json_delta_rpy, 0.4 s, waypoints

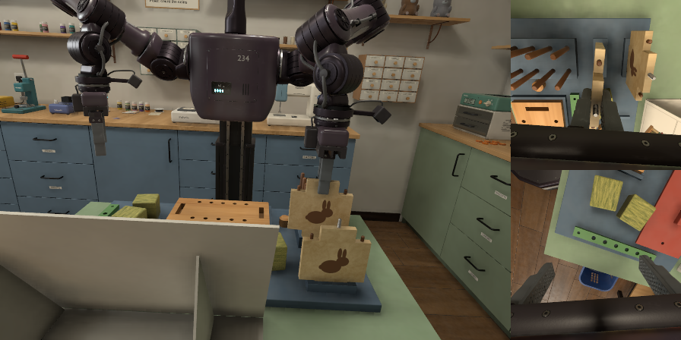R 458 -277 215, 0 0 -100, 91 42 0, 110. L 596 221 191, 0 0 -100, 100 -9 0, 11. Base. Camera 1146 89 409, -94 0 -33, -2 100 5

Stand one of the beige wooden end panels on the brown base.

{"right": {"position": {"x": 0.3, "y": -0.6, "z": -0.3}}, "left": {"position": {"x": -51.9, "y": -107.1, "z": 22.0}, "rotation": {"roll": -0.1, "pitch": 0.2, "yaw": -28.0}, "grip": 0.00}, "base": {"forward": 0.0, "left": 0.1, "turn_left": 0.0}}
